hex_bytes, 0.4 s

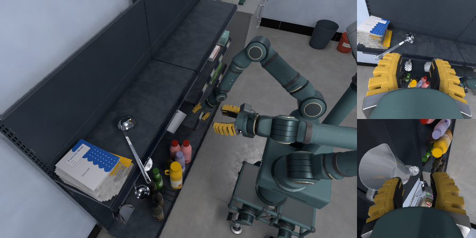R 105 1123 920, -56 83 -5, 78 50 -38, 47. L 128 609 477, -81 35 48, 48 -9 88, 48. Camera 1974, -2 79 62, 100 2 0

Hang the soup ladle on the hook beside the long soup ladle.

7D297E6A98008008007BE77397BBB8AD59898127BA
